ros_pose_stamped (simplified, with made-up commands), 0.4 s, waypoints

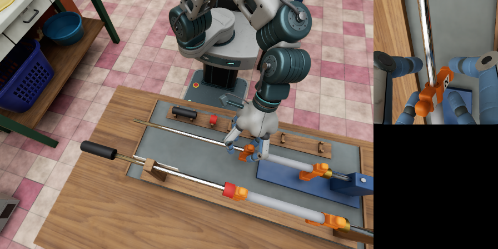R 559 218 126, 40 -5 -91, -58 75 -30, 60, tips 0 -39 157, 39 0 157, 0 41 158, -41 0 158. Base. Camera 767 156 681, -37 -20 -91, -34 94 -7
pose: {position: {x: 0.5589, y: 0.2176, z: 0.1263}, orientation: {x: -0.337, y: 0.918, z: -0.097, w: 0.183}}
gripper: {position: 0.0603}
thumb: {thumb_x: 0.0000, thumb_y: -0.0386, thumb_z: 0.1573}
index: {index_x: 0.0387, index_y: 0.0000, index_z: 0.1572}
middle: {middle_x: 0.0000, middle_y: 0.0407, middle_z: 0.1576}
ring: {ring_x: -0.0410, ring_y: 0.0000, ring_z: 0.1576}
base: {forward: 0.0000, left: 0.0000, turn_left: 0.000}

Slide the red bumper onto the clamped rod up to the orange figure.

pose: {position: {x: 0.5579, y: 0.2158, z: 0.1465}, orientation: {x: -0.324, y: 0.923, z: -0.095, w: 0.186}}
gripper: {position: 0.0531}
thumb: {thumb_x: 0.0000, thumb_y: -0.0371, thumb_z: 0.1568}
index: {index_x: 0.0361, index_y: 0.0000, index_z: 0.1568}
middle: {middle_x: 0.0000, middle_y: 0.0372, middle_z: 0.1570}
ring: {ring_x: -0.0366, ring_y: 0.0000, ring_z: 0.1569}
